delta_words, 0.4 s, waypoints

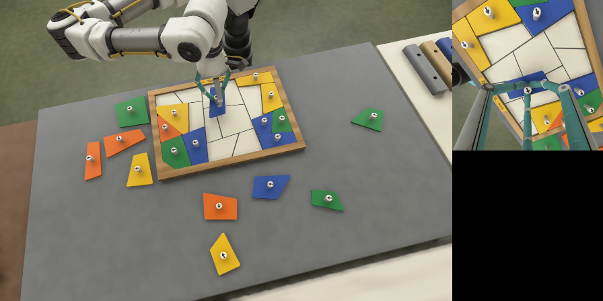R -51 628 438, 1 100 0, -71 1 -71, 10, tips 0 -11 199, 9 5 199, -11 6 199. Base. Camera 700, -3 92 38, 100 4 0

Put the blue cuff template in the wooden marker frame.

R left 71 down 16 near 22 ccw 5 close 10t500505499i493496498m507496497 B500500500
